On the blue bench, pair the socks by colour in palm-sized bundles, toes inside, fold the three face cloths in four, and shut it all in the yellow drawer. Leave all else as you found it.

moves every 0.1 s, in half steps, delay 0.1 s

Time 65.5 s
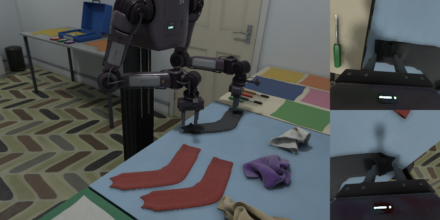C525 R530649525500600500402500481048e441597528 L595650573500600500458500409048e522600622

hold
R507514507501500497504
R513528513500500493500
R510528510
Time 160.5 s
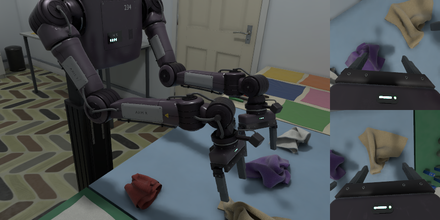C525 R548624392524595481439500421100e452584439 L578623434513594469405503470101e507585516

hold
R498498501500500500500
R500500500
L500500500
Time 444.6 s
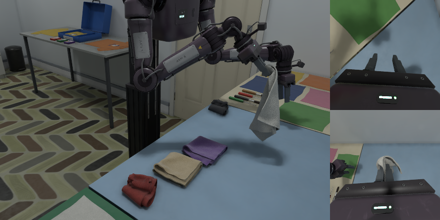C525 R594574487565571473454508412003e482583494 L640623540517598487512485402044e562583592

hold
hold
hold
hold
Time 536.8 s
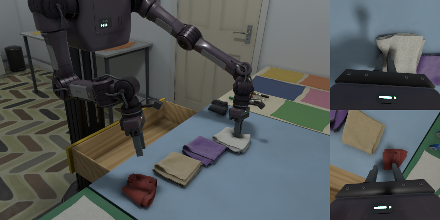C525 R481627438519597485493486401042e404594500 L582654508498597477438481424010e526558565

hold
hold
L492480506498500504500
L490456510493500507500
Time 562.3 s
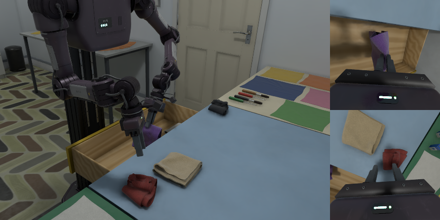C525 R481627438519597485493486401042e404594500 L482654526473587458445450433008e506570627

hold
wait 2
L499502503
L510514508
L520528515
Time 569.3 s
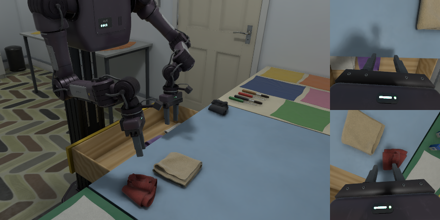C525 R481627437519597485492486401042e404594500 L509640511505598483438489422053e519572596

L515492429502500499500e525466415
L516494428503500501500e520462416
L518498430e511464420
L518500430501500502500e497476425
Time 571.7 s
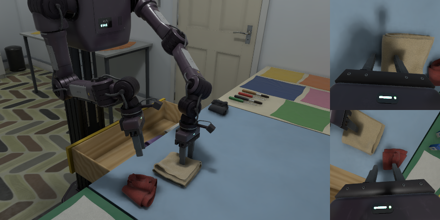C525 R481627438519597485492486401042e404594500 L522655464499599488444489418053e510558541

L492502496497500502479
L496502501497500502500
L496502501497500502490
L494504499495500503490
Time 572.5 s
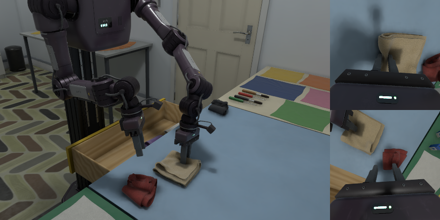C525 R481627438519597485493486401042e404594500 L520654461494598481445481419018e510559542

L492504498500500500494
hold
L494506502500500500495
L495506503500500500495
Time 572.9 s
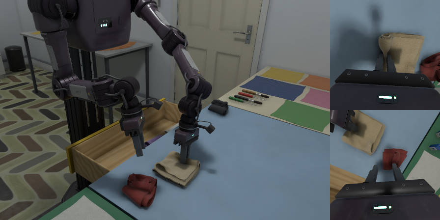C525 R481627438519597485493486401042e404594500 L520654460494598481445481419010e510559542

L495506503501500502495
hold
hold
L495506503500500500500
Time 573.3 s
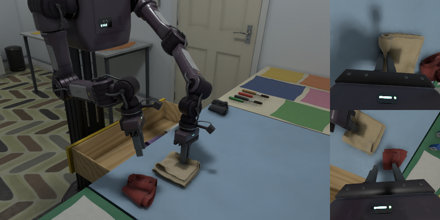C525 R481627438519597485492486401042e404594500 L520654460494598481445480419009e509559541

hold
hold
L494482509495508503500
L493458512491516504500
L494446516489512505500e544498547
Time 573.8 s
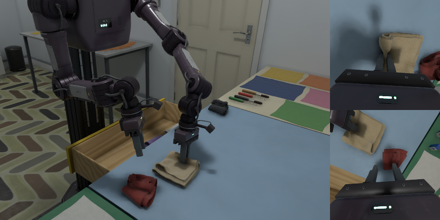C525 R481627437519597485492486401042e404594500 L519652460493598479443479420008e511559544

L490442517487504506500e541498549
L485444520487502506500
L480446521487502506500
L479452522489502505500
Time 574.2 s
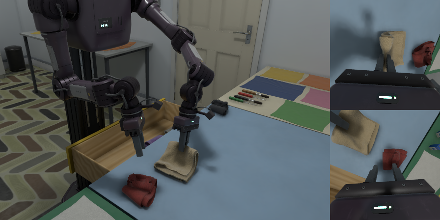C525 R481627438519597485492486401042e404594500 L517640463489595471440470426008e520560556

L479458522489502505500
L474462525489502505500
L469462529491502504500
L461464531493500505500
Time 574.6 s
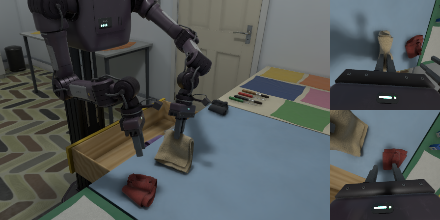C525 R481627437519597485493486401042e404594500 L512631468485592464440463429008e524562567

L458468534493500505500
L454472536492502503500
L453474537492502503500e505504540
L453482537492502503500
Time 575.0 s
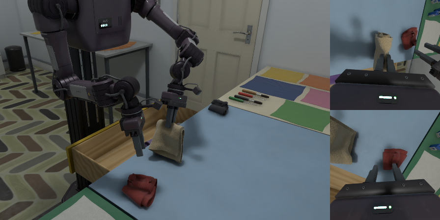C525 R481627438519597485493486401042e404594500 L504623475483590459441458431008e525564577

L454488536492502503500
L452492533495500503500
L450496527497500502500
L446500520497502502500
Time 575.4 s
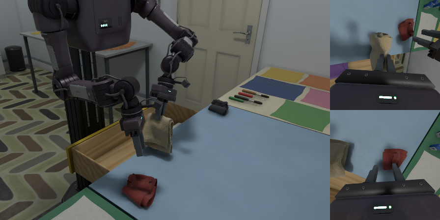C525 R481627438519597485493486401042e404594500 L493621483481587455441454434008e525566586

L442500515
L442498515497500502500
L441500516498500504500
L439506520
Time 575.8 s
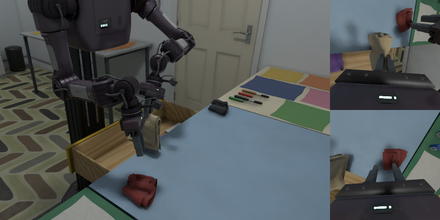C525 R481627438519597485492486401042e404594500 L481621486480586454441452435008e522569588

L434514523
L431524523e481518508
L434534523499500503500
L446540520
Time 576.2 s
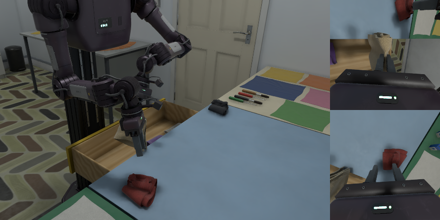C525 R481627438519597485493486401042e404594500 L467624491479586454442451435008e518574589

L461544514
L477546506499502503500
L489552502501500504500
L494558502501500504500e494506502
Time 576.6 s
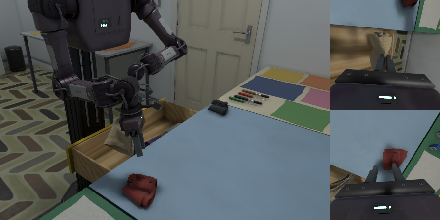C525 R481627438519597485492486401042e404594500 L458634493478586454442451435008e514577591

L496564501501500504500e493506497
L496570501501500504500e488508496
L497570502502500503500
L497542502
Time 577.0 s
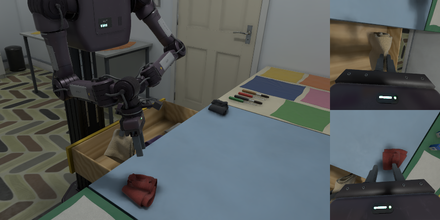C525 R481627437519597485492486401042e404594500 L457649493475586456444450434008e512579591

hold
hold
hold
hold
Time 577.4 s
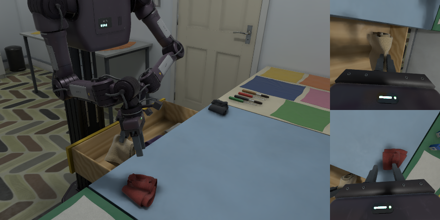C525 R481627438519597485492486401042e404594500 L457654493475587457444450433008e510580591

hold
L501500502
hold
hold
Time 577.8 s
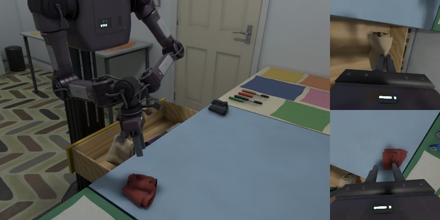C525 R481627438519597485493486401042e404594500 L457654493475587457444451433008e510580591

L498498501
hold
hold
hold
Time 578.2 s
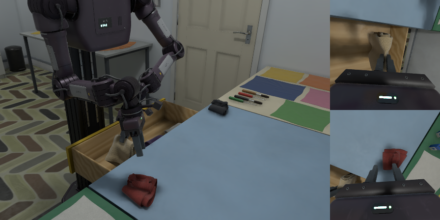C525 R481627438519597485493486401042e404594500 L457655493475587457444451433008e510580591

hold
L511514509
L522530519
L526532524
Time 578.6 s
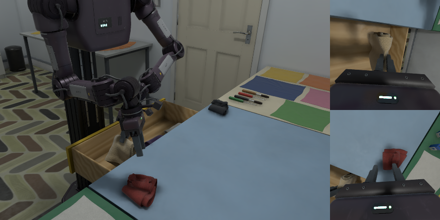C525 R481627437519597485492486401042e404594500 L458656494475587457444451433008e510580592

L524526527
L524522532
L526518535
L526516538e514484527
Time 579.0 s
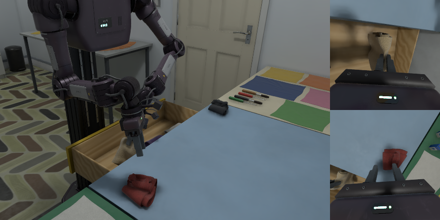C525 R481627438519597485493486401042e404594500 L464662500475587457444450433008e512579597

L525516536
L524518532
L520520530
L519522528
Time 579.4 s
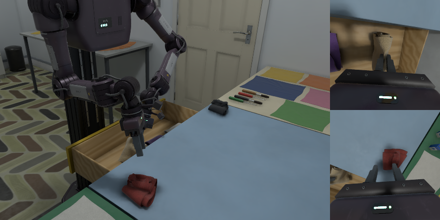C525 R481627438519597485492486401042e404594500 L470666508475587457444450433008e514576603

L518526526
L519528524
L515528521500500500500
L514530520502498499500
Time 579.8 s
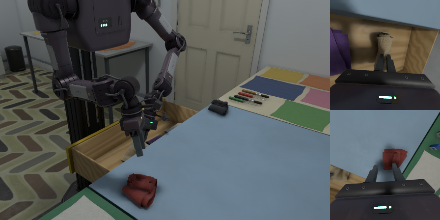C525 R481627438519597485493486401042e404594500 L474672513475587457444450433008e514575607

L512530518
L508530516502500499500
L509530513
L508530512502500499500e499504488
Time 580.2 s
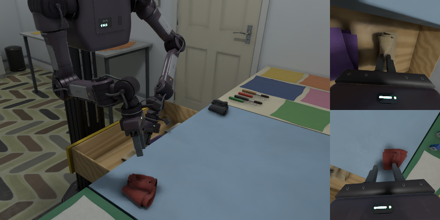C525 R481627438519597485493486401042e404594500 L477679517476587458444452432008e512576607

L505528511
L503516505
hold
hold
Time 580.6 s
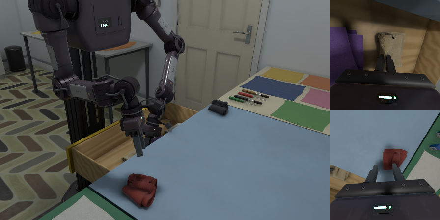C525 R481627438519597485493486401042e404594500 L479685519476588459444453432008e512577605

hold
L498498501502500499512
hold
hold
hold
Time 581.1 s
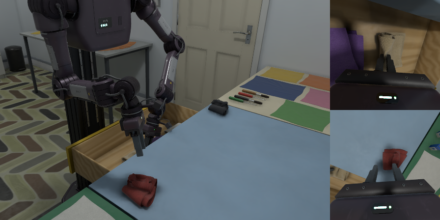C525 R481627438519597485493486401042e404594500 L479685519477588460443454432008e512577605

hold
hold
L498500501498500501514
hold
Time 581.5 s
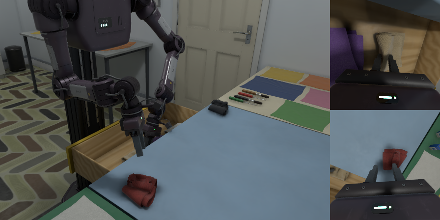C525 R481627438519597485493486401042e404594500 L478685519476588459444453432027e512577605

hold
hold
L501490504
L505474511
L512454521500500500504
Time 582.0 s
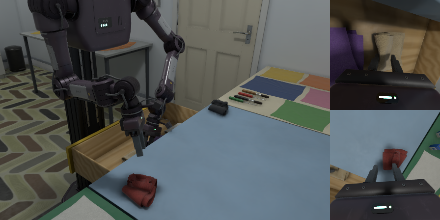C525 R481627438519597485493486401042e404594500 L479684520476588459444453432034e512576606

L515440529
L518434529502500496507
L517434525508498490500
L516434520510498486503e522466519
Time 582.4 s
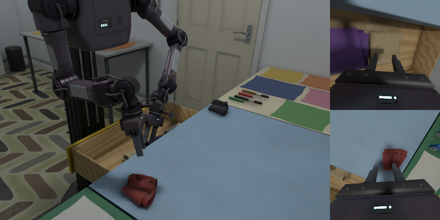C525 R481627438519597485493486401042e404594500 L482672525477589460443454432041e516569615

L516434520511498485500
L517436522513498487503
L519438524513498487500
L520438525511498485503
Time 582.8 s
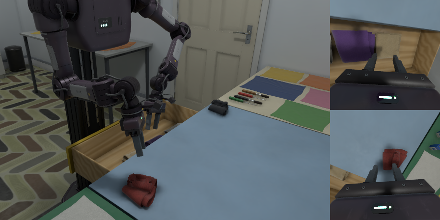C525 R481627438519597485493486401042e404594500 L486657530487594467440466427047e520562619

L518440526511498485500
L514454520509498489500
L506478508505500494500
hold
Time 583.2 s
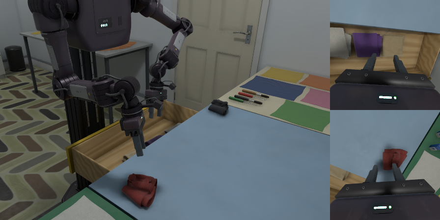C525 R481627438519597485493486401042e404594500 L490645535498597474439478424050e522557621

hold
hold
hold
L496500501
L494502502
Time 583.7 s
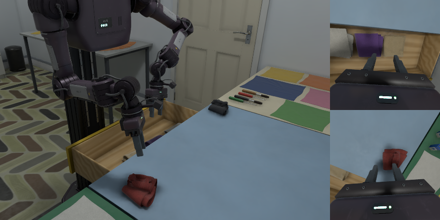C525 R481627438519597485493486401042e404594500 L491644535498597475438480424050e523557621

hold
hold
hold
R497502495502504499507 L529482521502500499507
R493504490503506501514 L562468545503500498515
